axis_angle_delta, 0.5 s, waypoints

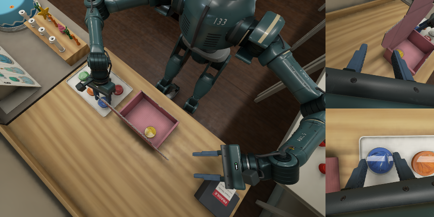R 577 -200 46, 41 6 -91, 14 -99 0, 53. L 574 269 224, 52 -72 -47, -81 -59 -1, 50. Base. Camera 626 155 698, -27 -16 -95, -59 81 3

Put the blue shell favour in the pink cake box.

right position: -4.7 2.5 6.7; rotation: 0.02 -0.03 -1.00 3.6; gripper: 4.7
left position: 0.0 0.0 0.0
base: 0.0 0.0 0.0
